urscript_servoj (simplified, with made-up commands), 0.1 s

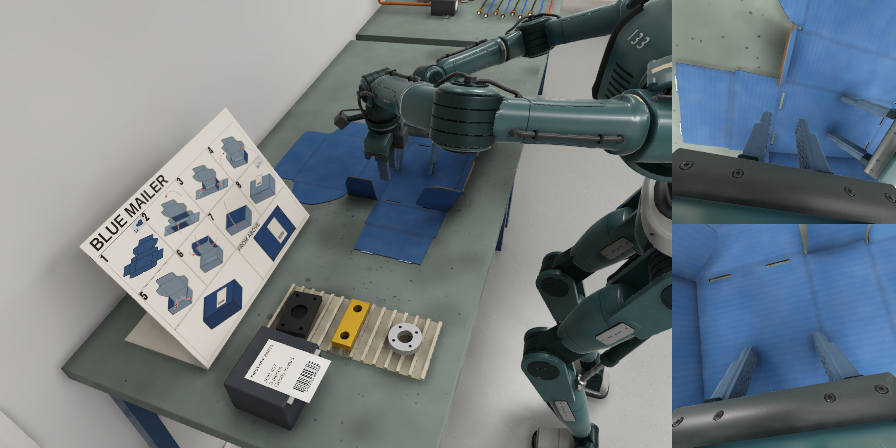R joints 62 24 -75 78 88 -63 -46, 510 -1 18, 0 55 -83, 100 1 0, 69. L joints 104 29 -117 84 110 -65 47, 527 131 105, 1 -14 -99, -1 -99 14, 30. Torso joints 415. Base. Camera 195 972 773, 37 -65 -67, -91 -40 -11
right: servoj([1.0897, 0.4186, -1.3040, 1.3629, 1.5369, -1.0974, -0.7942])
right: rq_move(94)
left: servoj([1.8120, 0.5121, -2.0375, 1.4628, 1.9190, -1.1429, 0.8207])
left: rq_move(186)
set_torso([0.415])
set_base([0.000, 0.000, 0.0000])

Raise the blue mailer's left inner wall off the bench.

right: servoj([1.0792, 0.4104, -1.3168, 1.3482, 1.5311, -1.0992, -0.8032])
right: rq_move(93)
left: servoj([1.8563, 0.6293, -2.1020, 1.5815, 1.8912, -1.1301, 0.8105])
left: rq_move(93)
set_torso([0.414])
